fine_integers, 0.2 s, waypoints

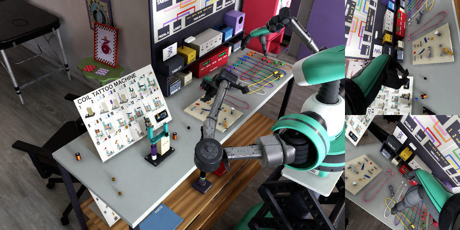R 470 -262 1198, 0 0 -100, 99 17 0, 96, tips 15 -12 123, 21 106 124, 4 106 125, -13 107 122, -28 104 102. L 483 106 1110, 35 24 -90, -58 82 -1, 5, tips 15 -32 124, 15 -60 125, 7 -44 64, -10 -43 58, -22 -41 52. Base. Camera -138 1040 1950, 50 -57 -65, -75 -66 0
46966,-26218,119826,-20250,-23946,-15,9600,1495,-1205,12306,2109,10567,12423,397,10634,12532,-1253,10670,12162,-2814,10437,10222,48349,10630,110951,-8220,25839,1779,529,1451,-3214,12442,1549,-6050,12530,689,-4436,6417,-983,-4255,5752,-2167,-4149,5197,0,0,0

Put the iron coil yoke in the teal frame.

46976,-26211,119816,-20256,-23948,-9,9600,1492,-1200,12307,2112,10562,12425,393,10631,12533,-1256,10666,12164,-2816,10434,10224,49163,14811,111341,-10234,24844,2436,0,1551,-4014,12242,1649,-5350,12330,682,-4400,6379,-1068,-4311,5653,-2155,-4210,5105,-2,4,1
